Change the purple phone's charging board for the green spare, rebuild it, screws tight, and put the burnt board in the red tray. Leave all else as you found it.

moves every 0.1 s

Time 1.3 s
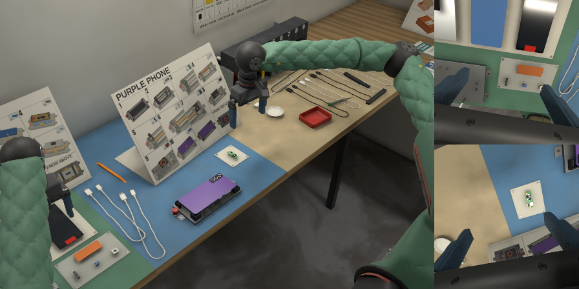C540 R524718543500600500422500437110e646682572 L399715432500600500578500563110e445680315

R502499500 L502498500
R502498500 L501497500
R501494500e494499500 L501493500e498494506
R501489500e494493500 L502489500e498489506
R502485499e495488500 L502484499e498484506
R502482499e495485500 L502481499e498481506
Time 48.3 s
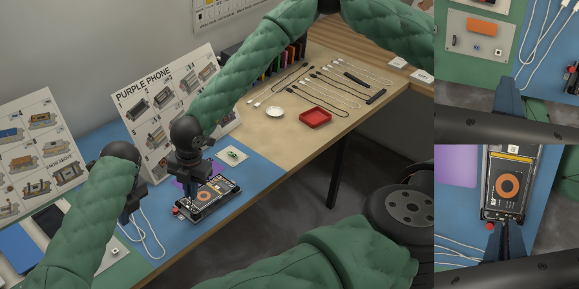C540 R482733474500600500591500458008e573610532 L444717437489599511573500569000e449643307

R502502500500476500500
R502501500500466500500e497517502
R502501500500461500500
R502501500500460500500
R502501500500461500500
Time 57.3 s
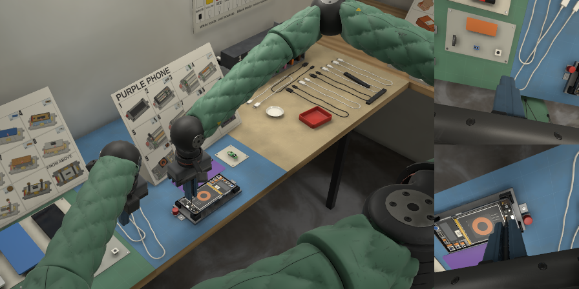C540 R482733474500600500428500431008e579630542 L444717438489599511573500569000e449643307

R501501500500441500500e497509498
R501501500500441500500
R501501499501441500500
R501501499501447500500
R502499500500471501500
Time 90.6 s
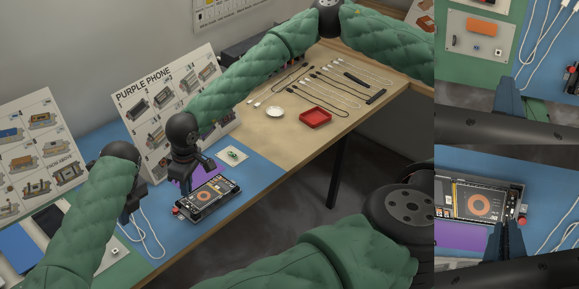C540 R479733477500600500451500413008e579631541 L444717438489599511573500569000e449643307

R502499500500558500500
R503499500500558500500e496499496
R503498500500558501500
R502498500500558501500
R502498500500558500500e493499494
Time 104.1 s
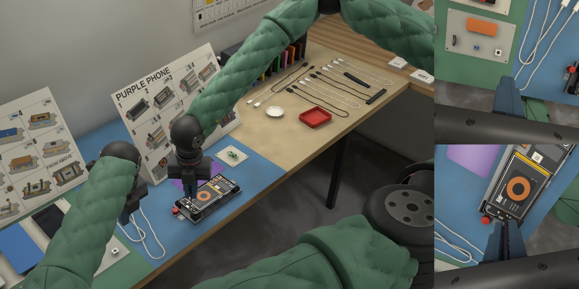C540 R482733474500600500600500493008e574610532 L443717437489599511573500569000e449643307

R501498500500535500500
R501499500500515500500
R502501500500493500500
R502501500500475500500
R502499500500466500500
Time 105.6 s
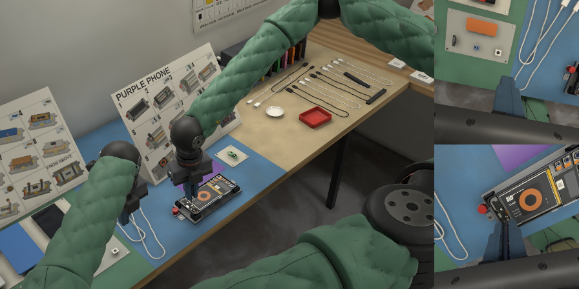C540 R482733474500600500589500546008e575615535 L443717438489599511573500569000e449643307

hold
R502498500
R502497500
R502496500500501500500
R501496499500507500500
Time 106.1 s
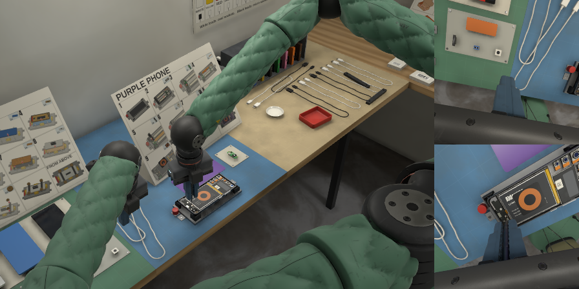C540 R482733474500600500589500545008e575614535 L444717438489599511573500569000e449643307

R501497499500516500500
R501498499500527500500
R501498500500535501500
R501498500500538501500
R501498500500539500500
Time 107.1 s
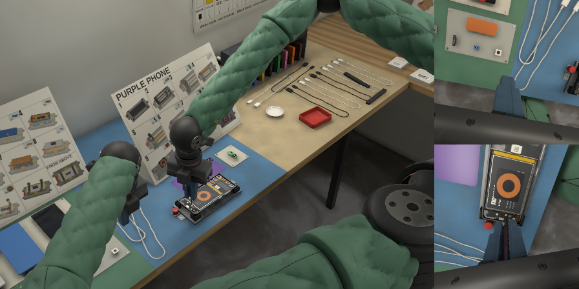C540 R482733474500600500594500467008e573609531 L443717437489599511573500569000e449643307

R502499501500466500500
R502499501500462500500
R502499500501461500500
R502499500501461501500
R502499500500463501500
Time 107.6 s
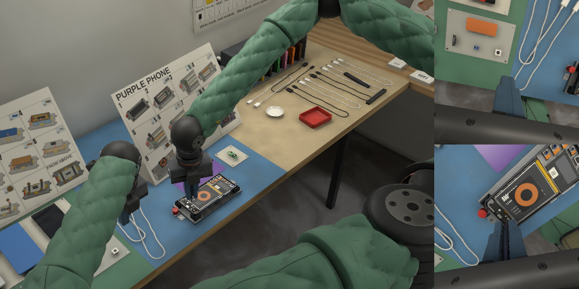C540 R482733474500600501594500534008e574614534 L444717438489599511573500569000e449643307

R502499500500476500500
hold
hold
hold
hold
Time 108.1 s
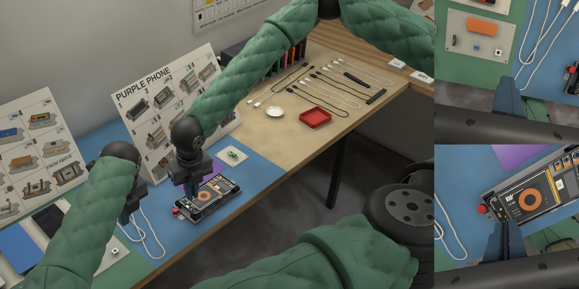C540 R482733474500600501588499547008e575615535 L443717437489599511573500569000e449643307

R501497499
R501496499500501500500
R501496499500508500500
R501497499499516501500
R501498500499527501500e494500494
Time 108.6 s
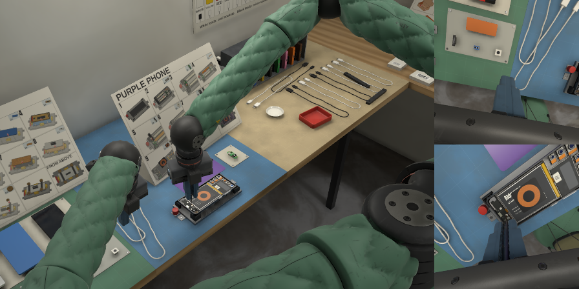C540 R482732474500600500593500537008e575614535 L443717438489599511573500569000e449643307

R501499500500535500500
R501498500500538500500
R501498500500539500500
R501498500500538500500
R501499499500534500500
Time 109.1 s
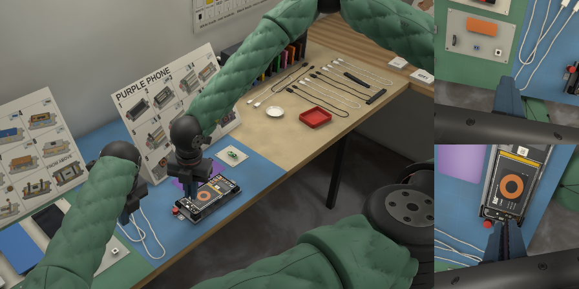C540 R482733474500600500594500466008e573609532 L444717438489599511573500569000e449643307

R501499500500515500500
R502500500500493500500
R502500500500475500500
R502500500500466500500
R502500500500462500500
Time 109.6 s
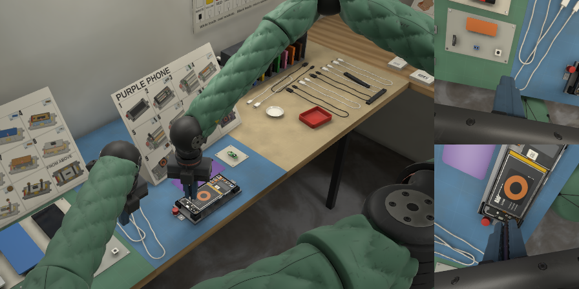C540 R482732474501600500599499488009e573611533 L444717438489599511573500569000e449643307

R502500500500461500500
R500501499500499500500
hold
hold
hold
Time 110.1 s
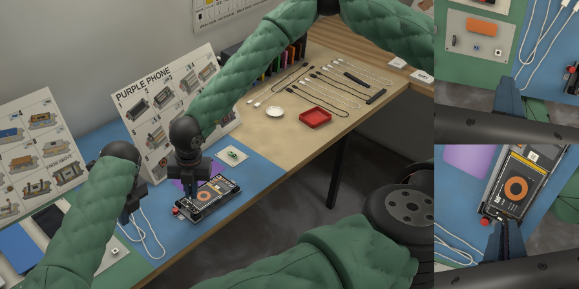C540 R482733474501600501599499489008e573611532 L443717438489599511573500569000e449643307

hold
hold
hold
hold
hold
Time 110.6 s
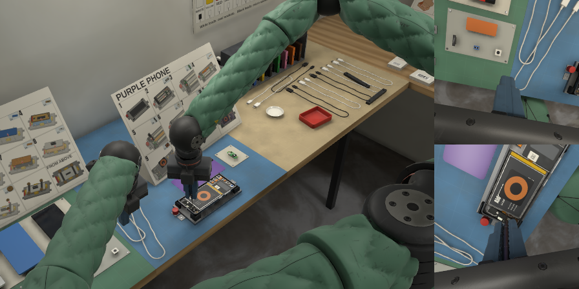C540 R482733474501600501599499489008e573611532 L444717438489599511573500569000e449643307

hold
hold
hold
hold
hold
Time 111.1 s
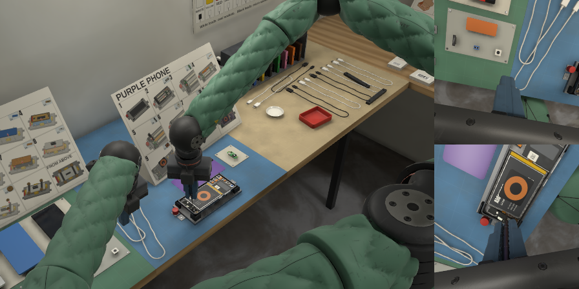C540 R482733474501600501599499489008e573611532 L444717438489599511573500569000e449643307

hold
hold
hold
hold
hold
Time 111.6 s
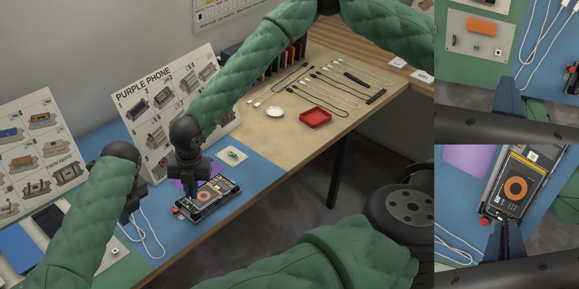C540 R482733474502600501599498489008e573611532 L444717438489599511573500569000e449643307

hold
hold
hold
hold
hold
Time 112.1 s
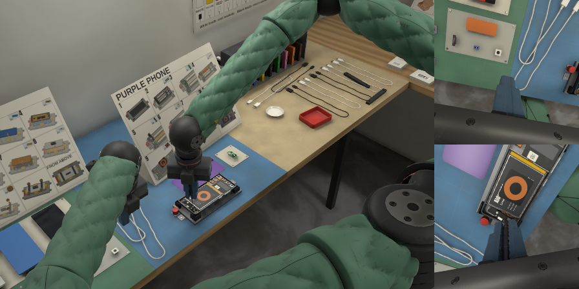C540 R482733474502600501599498489008e573611532 L444717438489599511573500569000e449643307

R500497500
R500496500
R500494499
R500492499
R501491500
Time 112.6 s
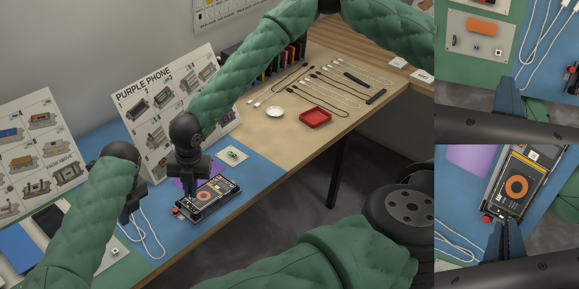C540 R482731474501600500599499489008e574610533 L443717437489599511573500569000e449643307

R502491500
R502493500
hold
hold
hold
R503486501
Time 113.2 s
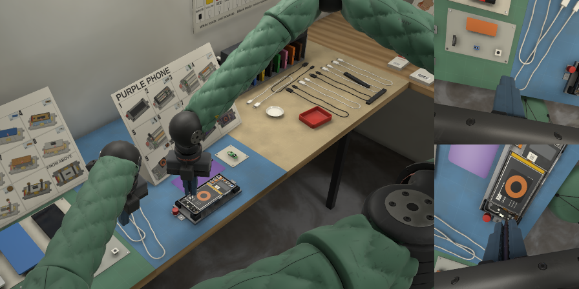C540 R482729474501600500599499489008e574609533 L443717438489599511573500569000e449643307

R508474504
R519471515499502502500
R531479525498504503500
R539484533497505503500
R542486535497505503500 L503499502500500500530
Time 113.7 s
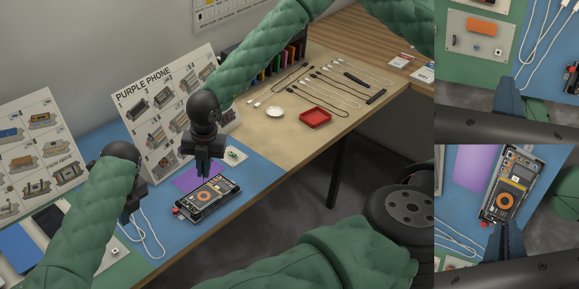C540 R493718482497600498599503484008e589601543 L444717438489599511573500569000e449643307

R543486538497505503500 L509503509499500499500
R542487535497505503500e548494527 L517507517
R542488535497505503500 L523510524498500498500
R542487536498505503500 L526511527497500498500
R542486536498505503500 L528512529497500498500
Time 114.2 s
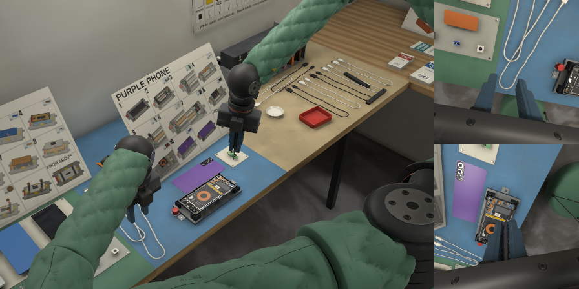C540 R514712502490599494597508475008e618596557 L452721447492599508572500569030e445645318

R543486536497505503500 L528512529498500498500
R544486536497505503500e559502518 L528512529498500498500e488506545
R543487536497505503500e558502514 L528511529498500498500
R543486536498505503500 L528511529498500497500
R543487536498505503500 L528512529498500497500
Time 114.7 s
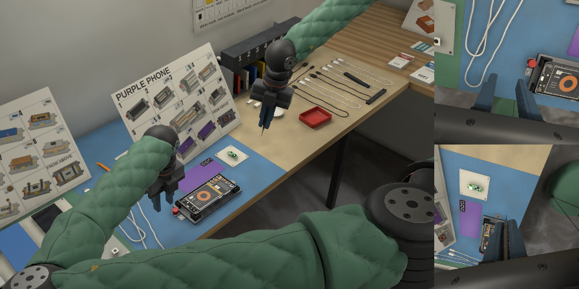C540 R536706521483598490593512466008e652595566 L466728462496600504572500569030e440648339

R542487535497505503500 L527512528498500498500
R540487534497505503500e559511505 L526511528498500498500e496509547
R534489529498504503500e548510502 L523510525498500498500
R526492521499503502500e535515502 L519507520498500498500
R515495511e518516503 L511504510
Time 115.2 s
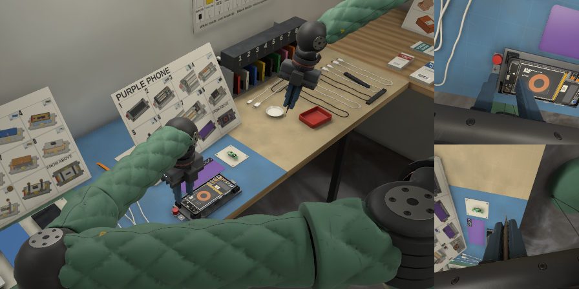C540 R554701536477597488590516458008e681599567 L478734475500600500572501569030e438652358

hold
hold
hold
hold
hold
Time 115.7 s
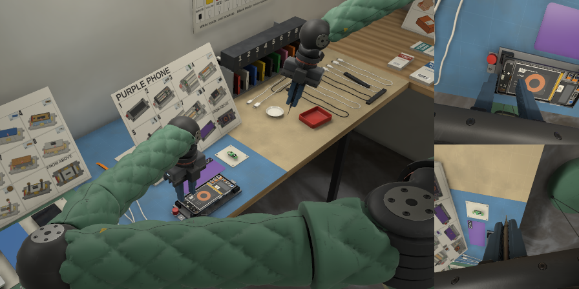C540 R555700537478597488589515458008e684601567 L479734476500600499572500569030e438652360

L505504495498502499497
L509509491497503497497
L510512490496504496500
L508510491497503496497
L505508494498502498500
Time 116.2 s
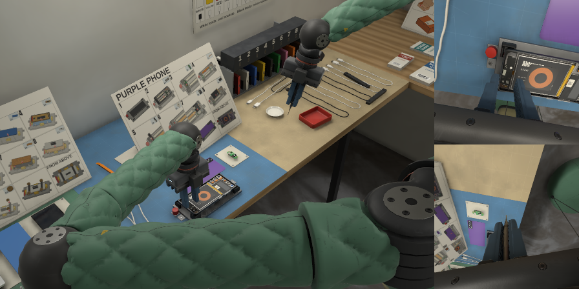C540 R555700537478597488589515458008e684601567 L482739473505600495576500565024e438654360

L503506496499501499500
L502504498
L502503499
L501501499
hold
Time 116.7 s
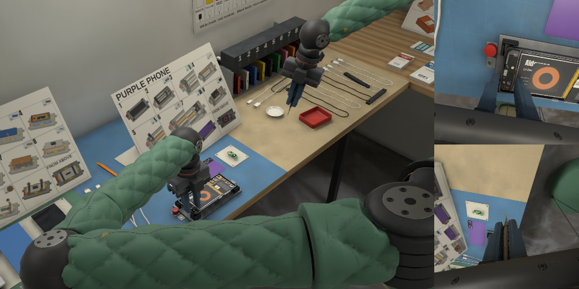C540 R555700537478597488589515458008e684601567 L483742472506600493576500565024e439656360

L501499500500500500497
L501499500500500500497
hold
L501498499500500500497
hold
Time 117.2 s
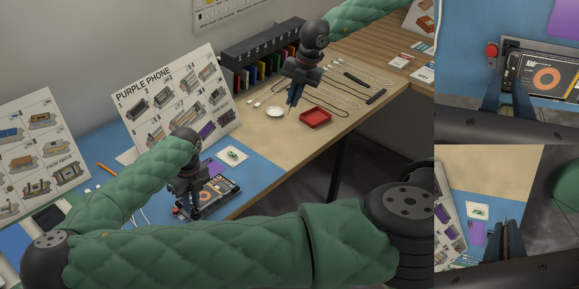C540 R555700537478597488589515458008e684601567 L482742471506600493576500565018e439656360

L502498500500500500497
hold
L500500500500500500497
L500499500
L500499500500500500497
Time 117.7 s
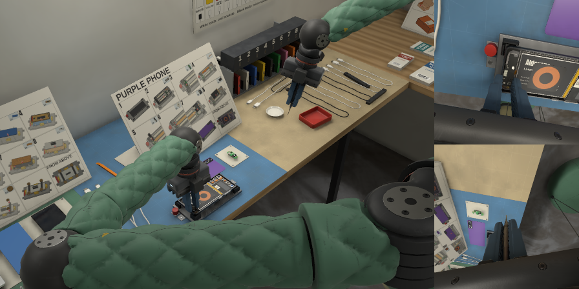C540 R555700537478597488589515458008e684601568 L483742472506600493576500565014e439656360

L500499500500500501497
L500499500501500501497
L500499500501500500497
hold
hold
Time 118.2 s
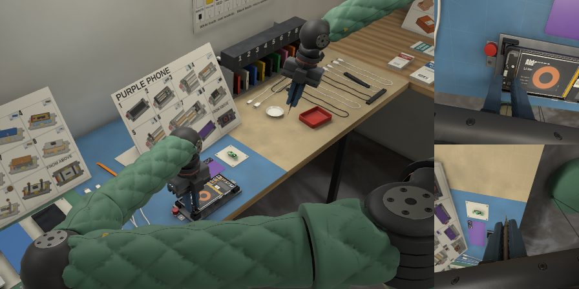C540 R555700537478597488589515458008e684601568 L483742472506600493576500565014e439656360

hold
hold
hold
L499499500500500501497
L499499500500500501497
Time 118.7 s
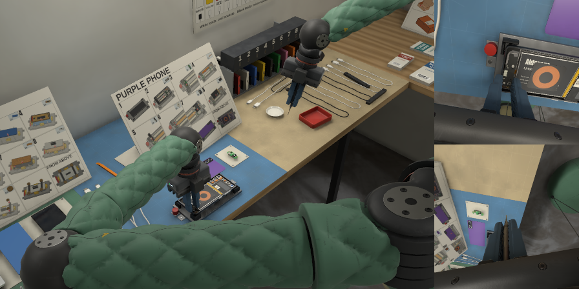C540 R555700537478597488589515458008e684601568 L483742472506600493576500565014e439656360

L499499500501500501497
L499499501501500500497
hold
L499499500
hold
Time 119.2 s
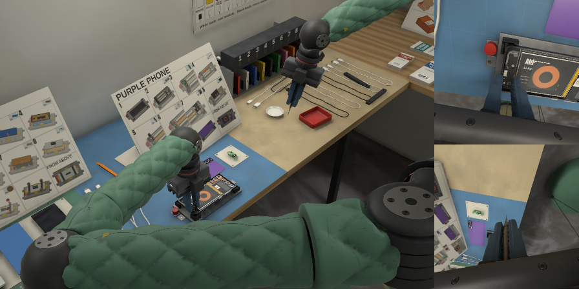C540 R555700537478597488589515458008e684601568 L483742471507600493576500565014e439656360

L500498500
hold
L500498499
L500497499
L501497498
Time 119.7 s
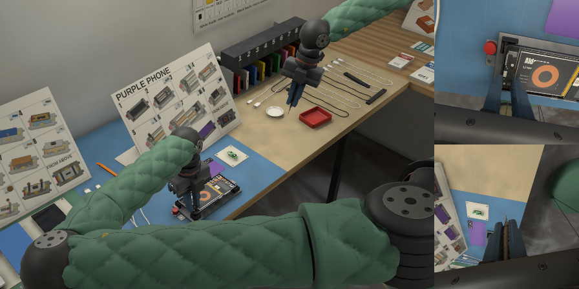C540 R556700537477597488589515458008e684601567 L483742471506600493576499565015e439656359

L501498499
L500498499
hold
hold
hold
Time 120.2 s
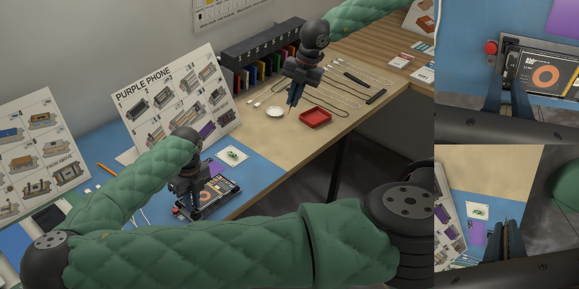C540 R555700537477597488589515458008e684601567 L483741471506600493576500565015e439656359

hold
L500498499
L500497499
L501496499
L501496500500500501497
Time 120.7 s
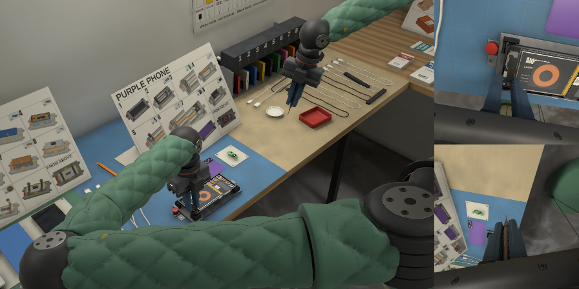C540 R555700537478597488589515458008e684601567 L483741471506600494576500565014e439655359

L501496500500500501497
L501495499500500500497
L501495499500500500497
L501495499500500500497
L501495500500500500497
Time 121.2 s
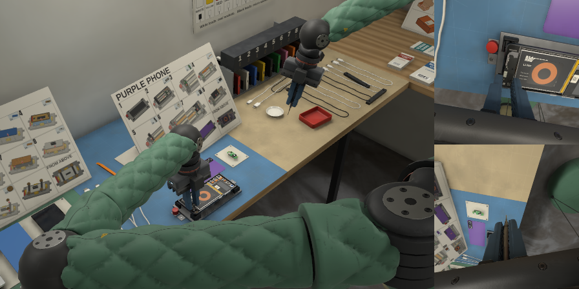C540 R555700537478597488589515458008e684601567 L483739471506600494576500565014e439655359

L500495501500500500497
L498495503500500500497
L496497504500500500497
L495498505500500500497
L495498505500500500497
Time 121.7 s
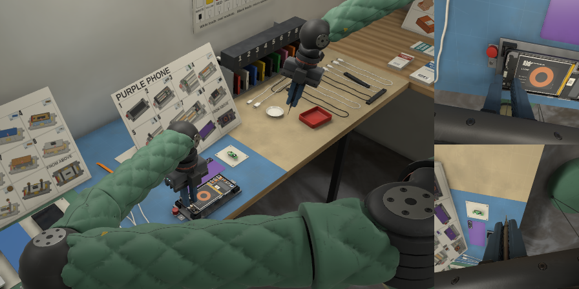C540 R555700537478597488589515458008e684601567 L481738473506600493576500565014e438654360

L495498506500500500497
L495498506500500500497
L496498505500500501497
L496498505500500501497
L496498505
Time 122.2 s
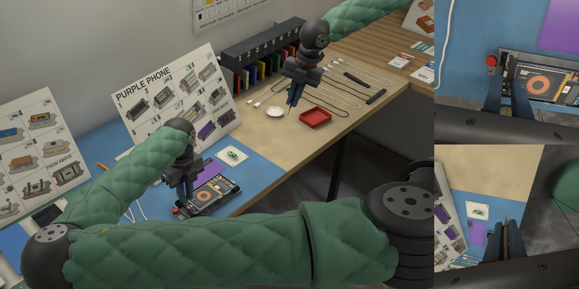C540 R555700537478597488589515458008e684601567 L478738476505600493576500565014e438655362

L495499506500500500497
L495499506500500500497
L496498505500500500497
L497498502500500500497
L499498500500500500497
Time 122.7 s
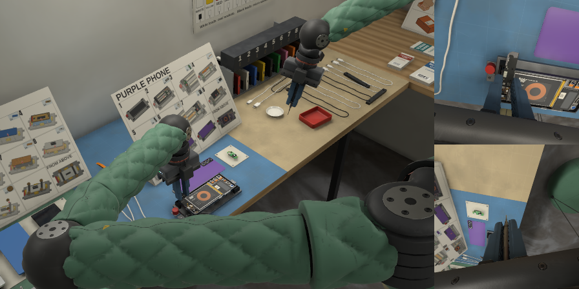C540 R555700537478597488589515458008e684601567 L476738479506600493576500565014e439655364

L501499499500500500497
L501499500501500500497
L501499500501500500497
L501498499500500500500
L500498499500500500497
L495499501500500500497
